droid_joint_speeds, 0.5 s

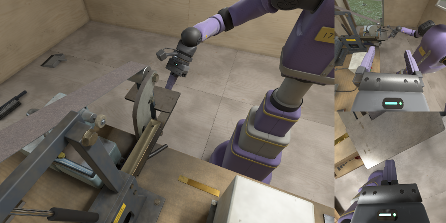R joints -34 39 43 113 -132 63 7, 251 -441 179, 57 -21 -80, -35 -94 0, 0. L joints 78 45 -32 78 -38 90 -48, 346 121 548, -15 -98 -15, -99 16 -4, 68. Torso joints 490. Camera 705 -243 649, -57 -26 -78, -39 92 -3

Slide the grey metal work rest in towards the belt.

[-0.10, -0.04, 0.15, 0.14, 0.10, 0.09, 0.01, 0.41, 0.00, 0.00, 0.00, 0.01, 0.00, 0.00, 0.00, 0.00, 0.000]
